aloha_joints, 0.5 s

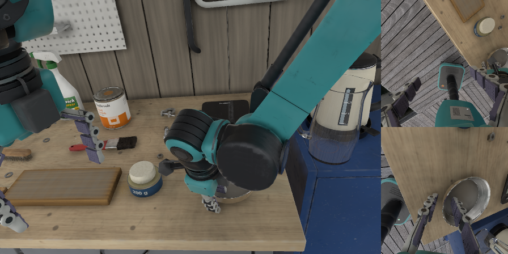R joints -21 45 152 -20 88 -4, 539 -75 36, 15 -31 -94, 40 -85 35, 36. L joints 2 19 113 0 90 18, 549 194 267, 0 0 -100, 34 -94 0, 116. Torso joints 271. Camera 221 208 527, 67 -49 -56, -65 -76 -11
[0.031, 0.332, 1.972, 0.002, 1.571, 0.314, 1.00, -0.372, 0.787, 2.661, -0.352, 1.541, -0.064, 0.31, 0.271]

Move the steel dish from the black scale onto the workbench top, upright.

[0.031, 0.332, 1.972, 0.002, 1.571, 0.314, 1.00, -0.420, 0.619, 2.501, -0.353, 1.559, -0.019, 0.66, 0.271]
